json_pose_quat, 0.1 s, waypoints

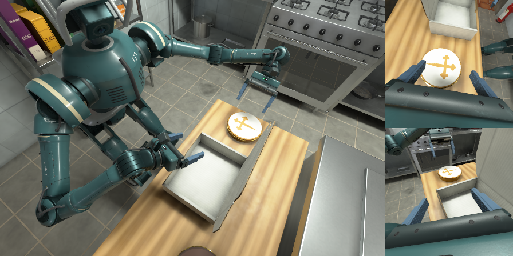R 443 -63 932, 36 85 -38, 93 -31 18, 104. L 550 255 924, -6 -69 -73, -100 9 -1, 107. Base. Camera 589 -324 1458, -27 51 -82, 85 53 5
{"right": {"position": [0.443, -0.063, 0.932], "rotation": [0.261, -0.644, -0.526, -0.490], "gripper": 0.104}, "left": {"position": [0.550, 0.255, 0.924], "rotation": [0.271, 0.627, -0.685, 0.252], "gripper": 0.107}, "base": [0.000, 0.000, 0.000]}

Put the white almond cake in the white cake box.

{"right": {"position": [0.466, -0.025, 0.922], "rotation": [0.223, -0.693, -0.564, -0.390]}, "left": {"position": [0.562, 0.274, 0.914], "rotation": [0.227, 0.633, -0.707, 0.220], "gripper": 0.104}}
